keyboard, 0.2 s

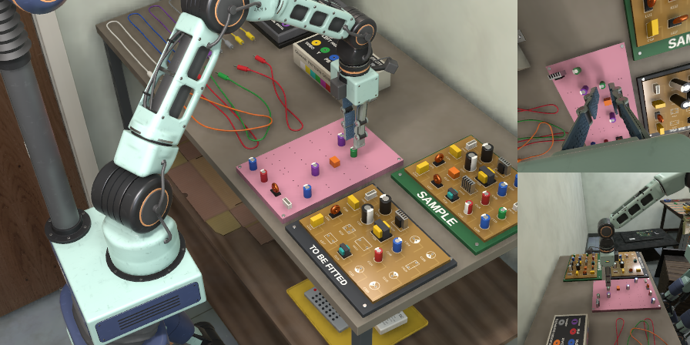R 117 1248 1440, 0 100 0, 50 0 -87, 25. Camera 1312, -5 68 73, 100 7 0

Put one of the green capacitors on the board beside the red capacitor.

> f9 w2 q1
